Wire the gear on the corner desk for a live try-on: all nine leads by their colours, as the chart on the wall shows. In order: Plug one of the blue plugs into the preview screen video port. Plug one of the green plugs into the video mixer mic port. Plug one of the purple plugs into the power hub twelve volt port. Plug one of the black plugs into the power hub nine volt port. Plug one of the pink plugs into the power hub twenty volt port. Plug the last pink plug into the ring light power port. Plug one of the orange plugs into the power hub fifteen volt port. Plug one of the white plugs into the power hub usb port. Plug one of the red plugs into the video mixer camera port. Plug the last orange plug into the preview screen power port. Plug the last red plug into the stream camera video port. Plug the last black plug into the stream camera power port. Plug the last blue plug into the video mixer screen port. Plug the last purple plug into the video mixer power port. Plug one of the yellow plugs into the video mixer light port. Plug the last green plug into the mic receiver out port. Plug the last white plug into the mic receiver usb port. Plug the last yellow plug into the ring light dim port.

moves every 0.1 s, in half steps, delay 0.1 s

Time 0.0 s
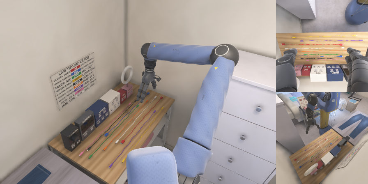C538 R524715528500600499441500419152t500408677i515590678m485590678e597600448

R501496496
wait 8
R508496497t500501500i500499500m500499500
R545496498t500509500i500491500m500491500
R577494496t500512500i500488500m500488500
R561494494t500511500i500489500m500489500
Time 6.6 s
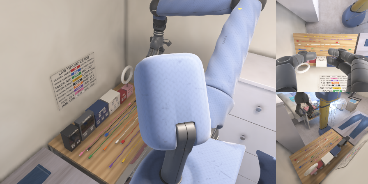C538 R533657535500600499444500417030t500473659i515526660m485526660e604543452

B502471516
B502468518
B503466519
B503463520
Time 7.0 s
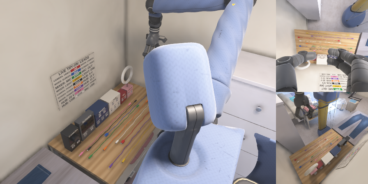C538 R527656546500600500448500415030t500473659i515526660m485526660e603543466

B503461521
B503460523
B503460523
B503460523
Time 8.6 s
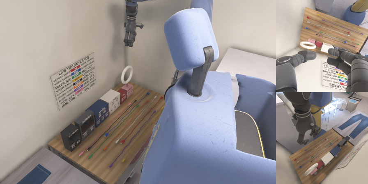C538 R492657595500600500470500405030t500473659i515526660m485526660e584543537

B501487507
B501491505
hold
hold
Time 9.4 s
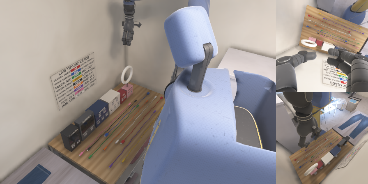C538 R489656598500600500472500404030t500473659i515526660m485526660e582543542

R502498498
R504498497
R508502497
R512508498502502500500
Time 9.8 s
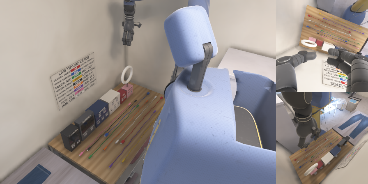C538 R489657599500600500471500404030t500473659i515526660m485526660e582543542

R516514500502504500500
R520520503502504500500
R522526505502504500500
R526530503502504500500
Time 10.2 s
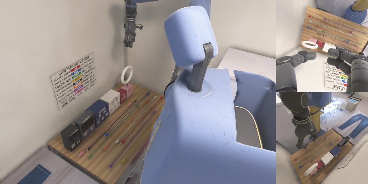C538 R493661600500600501469501405030t500473659i515526660m485526660e585545543

R528536502502506498500
R530540502502506498500
R532546502502506500500
R534552498502508500500
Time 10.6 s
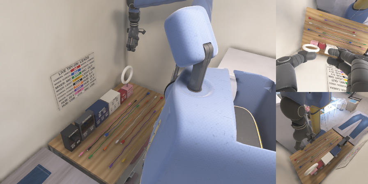C538 R499670601501600502465502406030t500473659i515526660m485526660e589550545

R535558496502508500500
R533562494504508501500e524548519
R531568492504508501500e524552519
R530570488502506500500e522552519
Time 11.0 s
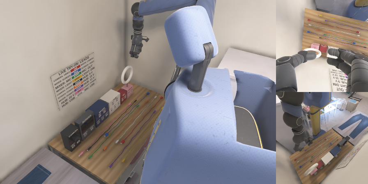C538 R506684601501600504460503409030t500473659i515526660m485526660e595557547

R528574484502506500500e519556521
R525578479504508501500e521560521
R521582475504508501500e519562521
R516584468502506502500e520564519
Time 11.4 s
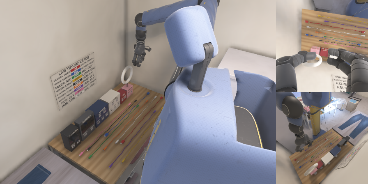C538 R511701598501600505455505411030t500473659i515526660m485526660e601568550

R513584463502506502500e516566518
R507584459502506502500e512568520
R502582456502506502500e508566519
R497584449502504502500e504568519
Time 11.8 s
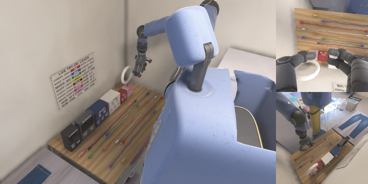C538 R513722589499600506450505413030t500473659i515526660m485526660e605584555

R491582444502504502500e500568518
R486578440503504504500e500566516
R484574435503504504500e496564516
R481570431501502504500e492564515
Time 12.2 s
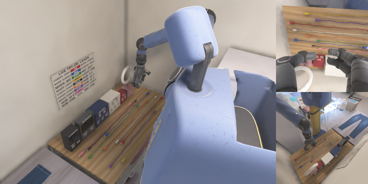C538 R510740577497600508447505415030t500473659i515526660m485526660e605598558

R475566430501502506500e486562514
R471560428501502506500e482558514
R471554428501500506500e482554512
R469550425503500506500e474552513
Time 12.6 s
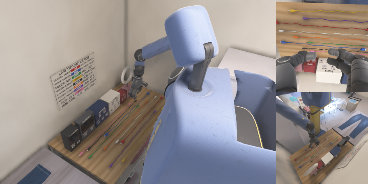C538 R504754562493599509446504416030t500473659i515526660m485526660e601610561

R467546425503500506500e472550513
R467540425501500506500e470546512
R467534427501500508500e475540509
R469528427503500508500e473536507
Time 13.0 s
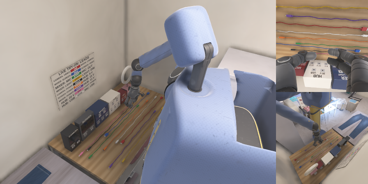C538 R497763549490599510446503416030t500473659i515526660m485526660e596618563

R471522430503500506500
R470518434501500506500
R474516436501498506500
R475512440503498506500
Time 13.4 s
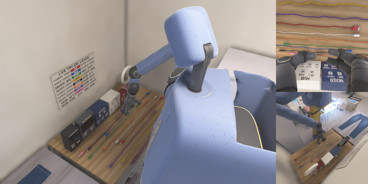C538 R490768535485598512446502416030t500473659i515526660m485526660e589627565

R475508442503500508500e469520506
R478506449501500506500e469512506
R477504445501500508500e467508506
R477504441503498508500
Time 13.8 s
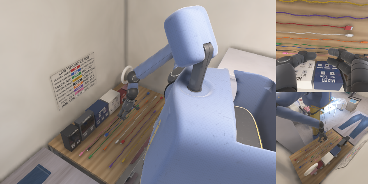C538 R486770526481597514446501416030t500473659i515526660m485526660e583631566

R477500445
R485498458501500504500
R490498468501500504500
R491496473501500504500e488502502
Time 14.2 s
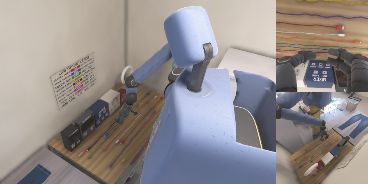C538 R482771516477596515447501415030t500473659i515526660m485526660e575635567

R493496475501498504500e486498500
R493496479
R494496483
R498496488500500502500
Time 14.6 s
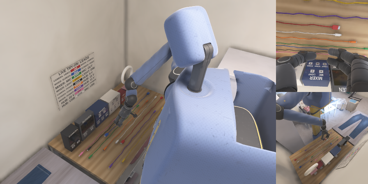C538 R480771511474595516448500415030t500473659i515526660m485526660e571636567

R499496492
hold
hold
hold
hold
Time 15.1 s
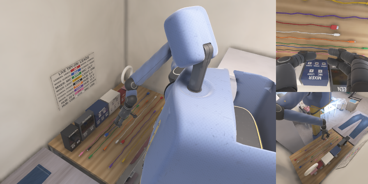C538 R479770510474595516448500415030t500473659i515526660m485526660e571636567

hold
R498498498
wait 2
R499498496i500499500m500499500
R490508497500490498500t500501500
R480518499501478496500
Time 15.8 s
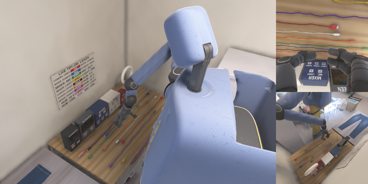C538 R478771510474595515448500414030t500473659i515525660m485525660e569637568

R476518501499470496500
R476516499499466496500
R478514497499464496500
R476514497499464496500
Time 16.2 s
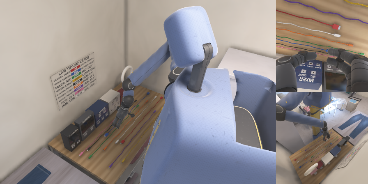C538 R474775511474596510466500406029t500473659i515525660m485525660e567638568

R476514497499464494500e480502501
R474514499499462494500e472500500
R474512499501462494500
R476512499501464494500
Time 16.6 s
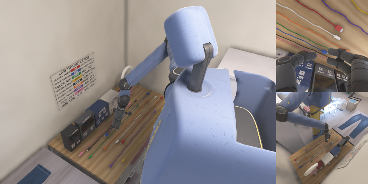C538 R468779510477597502493500400029t500473659i515525660m485525660e562639568

R474514497501464494500
R474514497501464494500
R474514499503464494500
R474512497503464494500
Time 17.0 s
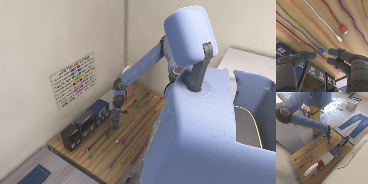C538 R462783510482598496524500403029t500473659i515525660m485525660e553641568

R476512497503462494500
R474514497502462496500
R476516497502464496500
R478518497505464495500
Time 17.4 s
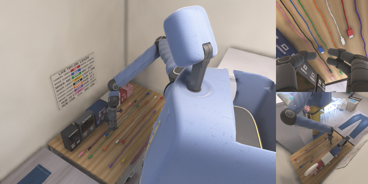C538 R457787510487599493550500413029t500473659i515525660m485525660e544644567

R482520500505464495500e454508494
R486522498505464495500e454504494
R492524499504464497500
R498528498504464497500
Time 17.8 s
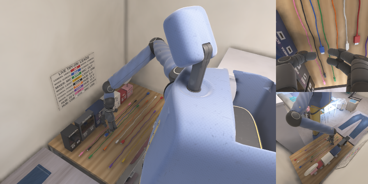C538 R453792510493599493571500430029t500473659i515525660m485525660e535646565

R500528498504470497500
R501524496504478499500
R502516496504486501500
R502508496502492500500
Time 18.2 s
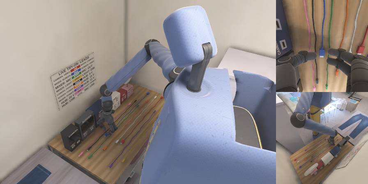C538 R453797511496600494583500445029t500473659i515525660m485525660e530648564

R500502498
hold
hold
hold
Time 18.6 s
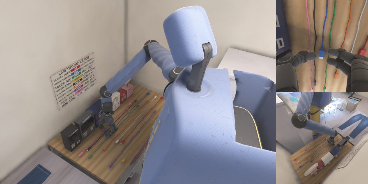C538 R453799510496600494585500448029t500473659i515525660m485525660e529649564

R502518500502498498500
R502538500504494499500
R502536498
R502522496
